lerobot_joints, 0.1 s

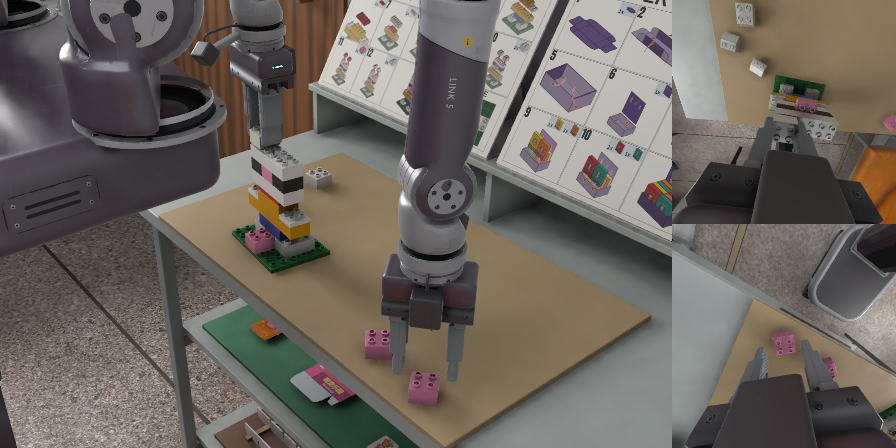R joints 28 34 63 87 0 -4 112, 291 -312 57, 0 0 -100, -64 77 0, 48. L joints -18 5 71 82 -1 22 13, 356 91 179, 0 1 -100, -11 -99 0, 30. Torso joints 833. Base. Camera -222 -811 639, 53 68 -50, 79 -62 -1
{"right_j1.pos": 28.0, "right_j2.pos": 34.4, "right_j3.pos": 62.6, "right_j4.pos": 86.9, "right_j5.pos": 0.0, "right_j6.pos": -4.0, "right_j7.pos": 112.2, "right_grip.pos": 52, "left_j1.pos": -18.4, "left_j2.pos": 4.8, "left_j3.pos": 70.8, "left_j4.pos": 82.0, "left_j5.pos": -0.7, "left_j6.pos": 22.4, "left_j7.pos": 12.5, "left_grip.pos": 32, "t1.pos": 832.5, "forward.pos": 0.0, "left.pos": 0.0, "turn_left.pos": 0.0}

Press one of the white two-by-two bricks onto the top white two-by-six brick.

{"right_j1.pos": 27.9, "right_j2.pos": 34.4, "right_j3.pos": 62.6, "right_j4.pos": 86.8, "right_j5.pos": 0.2, "right_j6.pos": -3.9, "right_j7.pos": 112.1, "right_grip.pos": 52, "left_j1.pos": -18.0, "left_j2.pos": 4.7, "left_j3.pos": 71.0, "left_j4.pos": 82.2, "left_j5.pos": -0.6, "left_j6.pos": 22.0, "left_j7.pos": 12.2, "left_grip.pos": 22, "t1.pos": 832.4, "forward.pos": -0.1, "left.pos": 0.1, "turn_left.pos": 0.0}
